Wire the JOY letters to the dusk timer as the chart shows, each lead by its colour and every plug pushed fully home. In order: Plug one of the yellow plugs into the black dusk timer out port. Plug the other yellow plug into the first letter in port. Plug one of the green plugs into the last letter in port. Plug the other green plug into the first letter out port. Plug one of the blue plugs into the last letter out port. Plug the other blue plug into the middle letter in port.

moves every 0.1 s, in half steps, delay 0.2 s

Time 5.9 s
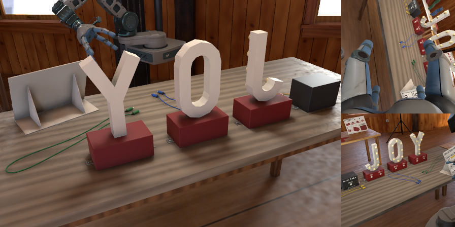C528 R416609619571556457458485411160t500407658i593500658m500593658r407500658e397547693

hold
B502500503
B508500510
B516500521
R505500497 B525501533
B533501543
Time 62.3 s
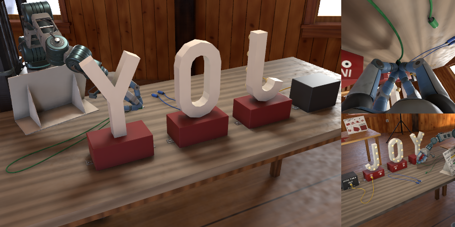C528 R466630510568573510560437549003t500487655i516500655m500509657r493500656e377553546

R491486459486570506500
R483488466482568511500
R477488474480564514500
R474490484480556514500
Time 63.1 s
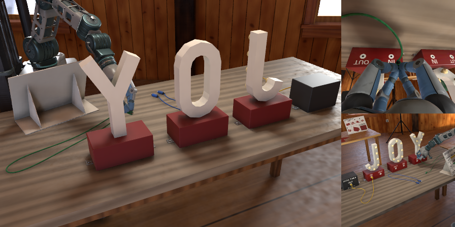C528 R460625494541573446584447492003t500487655i516500656m500509657r493500656e386540569

hold
Rt500521486i466500474m500462468r536500469
R500500500t500516490i472500481m500469476r529500477
Rt500511494i480500488m500476484r522500485
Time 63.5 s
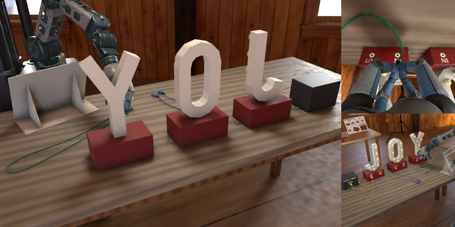C528 R457624493530570436585449484003t500487655i516500656m500509657r493500656e389540572

Rt500509495i483500490m500478486r520500487
hold
hold
R501514496507506504500
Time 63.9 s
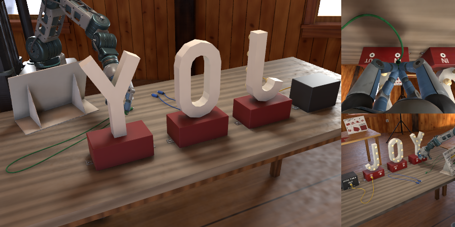C528 R457624493530571436585450484004t500486655i516500656m500509657r492500656e389540572

R502530491513510506500
R506542487516512509500
R506542484518512510500
R506538484519512509500
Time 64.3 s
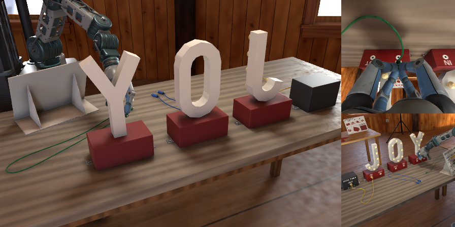C528 R457627492526574438585453479004t500486655i516500656m500510657r492500657e392542570

R508534483517510508500
R506522484509506505500
R505512488
R503504494
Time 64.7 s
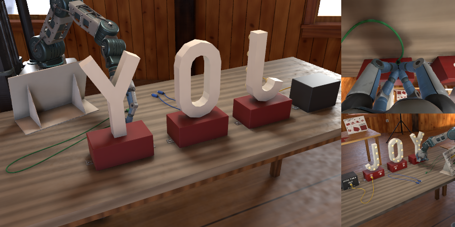C528 R458636489515583447586462466004t500486655i516500656m500510657r492500657e400548565

R500502497
hold
hold
hold
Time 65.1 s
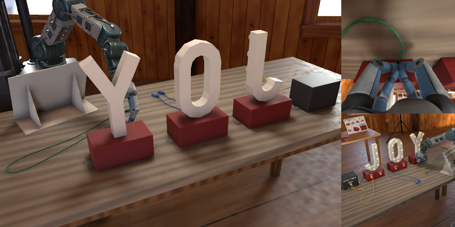C528 R459637488514584447586463465004t500486655i516500656m500510657r492500657e402550564

R501498499
R501498496
R501498496
R501500496
R503500497
R503500497
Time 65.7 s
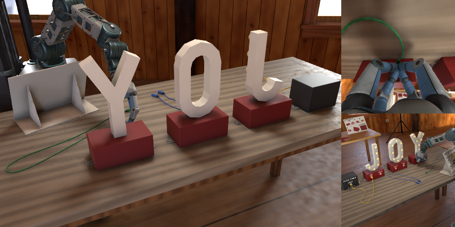C528 R459637487514584447586463465004t500486655i516500656m500510657r492500657e402551563

R503498497
R501498496
R501500496497500497500
R501500496493500496500
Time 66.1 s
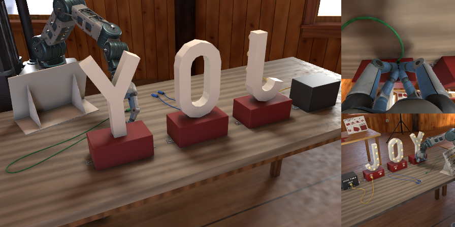C528 R459637486514584447586463465004t500486655i516500656m500510657r492500657e403551563

R501498496490502496500t500511494i480500488m500476484r523500485
R501498496490502496500t500514492i476500485m500472480r527500481
R501498496491500495500t500517489i472500481m500468475r531500476
R500498494491500495500t500520487i468500477m500464471r534500472
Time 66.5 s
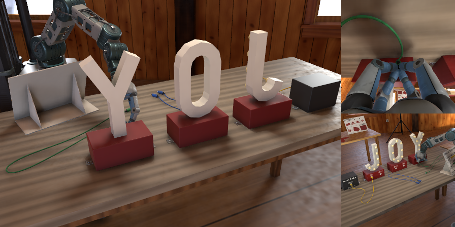C528 R459637486515581444585461466004t500486655i517500656m500510657r492500657e402551563

R501498493490500496500t500522485i464500473m500461467r537500468
R502498491488500495500t500525483i461500469m500458462r540500463
R502496489
R502496486
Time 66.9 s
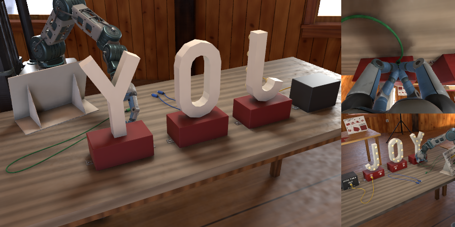C528 R459637486517578440584457468004t500487655i517500656m500509657r493500656e402550565

R503496484
R505498483
R506498481
R506498478
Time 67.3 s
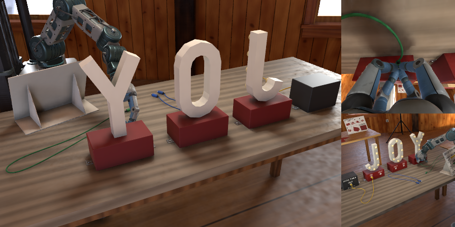C528 R460637485518576438584455470003t500487655i517500656m500509657r493500656e402550565

R504498477
R506498476
hold
hold
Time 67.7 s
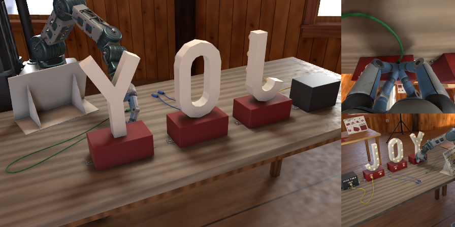C528 R460637485518576438584455470002t500487655i517500656m500508656r493500656e402551564

hold
R506498476
hold
R507500474
hold
R507500471
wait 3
R505500480
R502500489
R501500496
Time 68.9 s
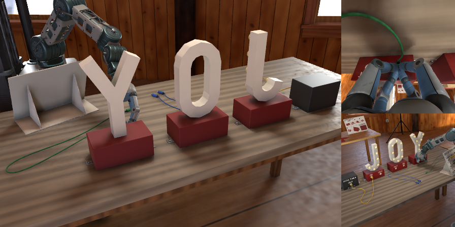C528 R460637485518576438584455470002t500487655i517500656m500508656r493500656e403551564

R499500501
R499500501e494502500
R500500503e496504499
R503498497t500522485i463500472m500461467r538500467
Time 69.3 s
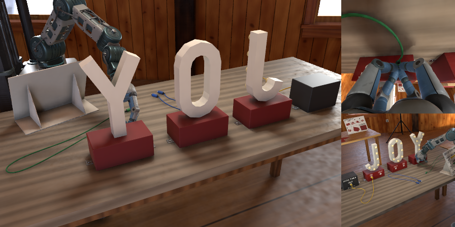C528 R460637485519575437583454470002t500487655i517500656m500508656r493500656e402550565

R502498491t500520488i467500476m500465472r534500472
R504498490t500514492i474500483m500474481r525500481
Rt500503499i489500495m500494494r505500494
Rt500494503i502500501m500510501r490500501
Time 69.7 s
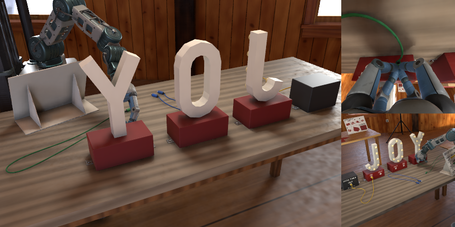C528 R460637485519575437584454470002t500487655i517500656m500508656r493500656e402551564

Rt500493503i503500502m500511502r489500502
R502496491t500493503i504500502m500511503r491500502
Rt500495502i504500502m500512504r491500503
Rt500496501i503500501m500514505r490500503
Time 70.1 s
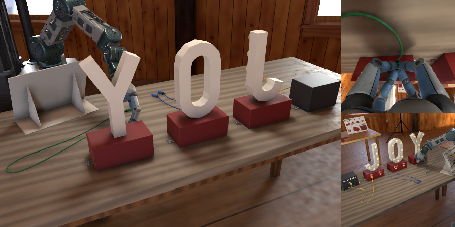C528 R460637485519576437584454470008t500483657i517500656m500510654r488500655e402551564

R501496493t500499500m500516506r489500504
Rt500501499i501500500m500517506r488500504
R501496496t500502499i499500499m500518506r487500504
Rm500520507r487500505
R501496496t500501500m500520507r487500505
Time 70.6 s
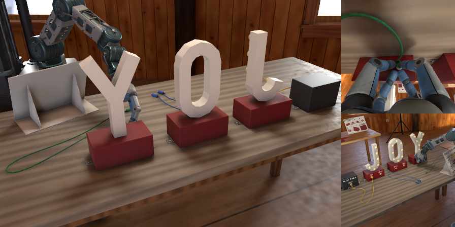C528 R460637485519576437584455470015t500478658i521500658m500512654r485500655e402551564

R501494499t500501500m500520507
R499492501t500494500i506500500m500527506r482500504
R496488507t500493500i507500501m500528505r482500503
R494484513i506500500m500527504r484500501
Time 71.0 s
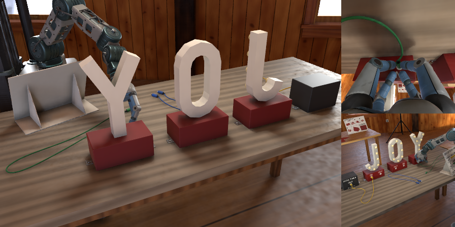C528 R459637486519576437584454470019t500480658i520500657m500517656r479500657e401550565

R492472517i503500500m500522503
R491464522r503500499
R490454526m500510501r510500498
R489452528m500489499r511500498
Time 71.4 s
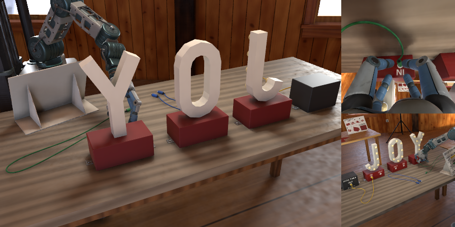C528 R458635489519575437584454470042t500473658i526500658m500534659r463500660e399547568

R493458523m500483498
R494468516m500484497
R498484509
hold
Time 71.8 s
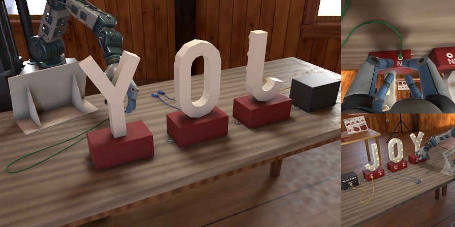C528 R456624494519575437583454470045t500473658i527500657m500537660r471500658e394541572

R500500500m500498500
hold
R499498499
hold
hold
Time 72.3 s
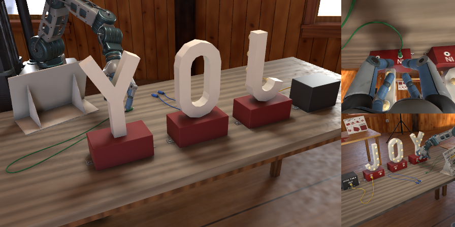C528 R455622496519575437583454470036t500473658i527500657m500528658r472500657e393540573

hold
R503518497499498499500
R504536493499494499500t500504500i496500500m500495500r505500500
R506550487496492499500t500506498i492500497m500492497r508500497
R506554481494490497500t500504500i496500500m500496500r504500500
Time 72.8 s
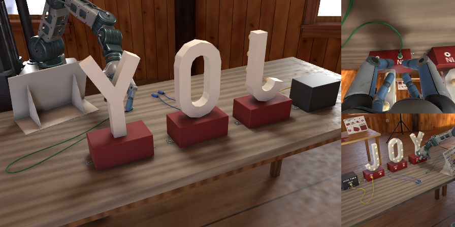C528 R455623495520575437583453471036t500473658i527500657m500527658r472500657e393541573

R509554481494488497500t500506497i491500496m500491496r508500496
R508546483494490497500t500499501i502500501m500501501r498500501
R506534487497492497500i502500501r498500501
R505524491497494497500
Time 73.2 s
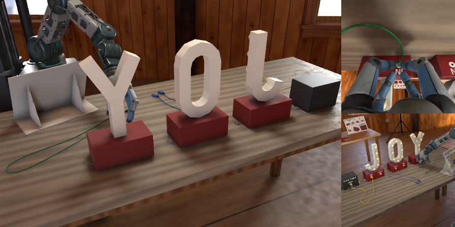C528 R457636491525572436585452479020t500480656i519500655m500519656r480500655e396545569

R503512494499496499500
Ri501500501
Ri502500501
hold
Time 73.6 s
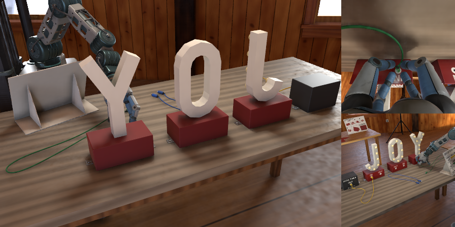C528 R458640489528571435585450483026t500477658i522500657m500522657r478500657e398548566

Rt500510500i491500501m500490500r510500501
Rt500505498i494500498m500493498r506500498
Rt500504500i496500500m500497500r503500500
Rt500503499i495500498m500498499r503500499
Rt500510496i485500493m500487494r513500494
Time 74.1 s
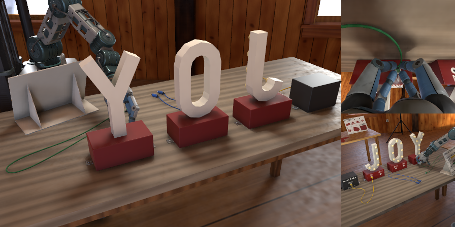C528 R458640489529571436585450483015t500482657i518500657m500516657r484500657e398548566

Rt500517491i475500486m500477487r524500487
Rt500517490i474500484m500478486r522500486
Ri477500486m500483489r518500489
Ri476500485m500483488r518500488
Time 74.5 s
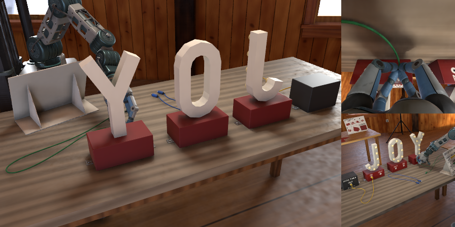C528 R458640490528571436585450483003t500486656i514500656m500508653r491500653e398548566

Rt500516491i476500484m500482488r519500487
Ri475500484m500481487r520500487
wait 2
R503502494
R502502491
R504502490
R504502487
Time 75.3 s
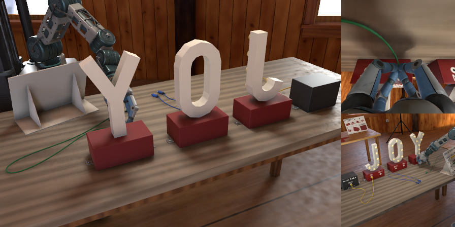C528 R458639490528571435585450483002t500487655i513500656m500509653r491500654e398548566

R505502486
R505502486
R505500483
R506500481
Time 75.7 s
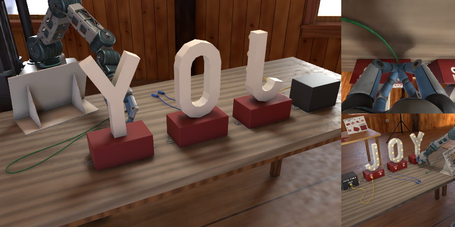C528 R458639489528571436585450483002t500487655i513500656m500508653r491500653e398548566

R506500478
R507500477
R507500474
R508500473
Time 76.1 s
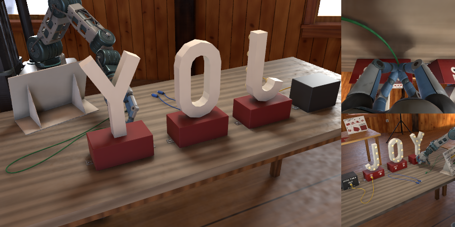C528 R459639489528572436585451483002t500487655i513500656m500508653r491500653e398548565

hold
hold
R505500483
R504500490
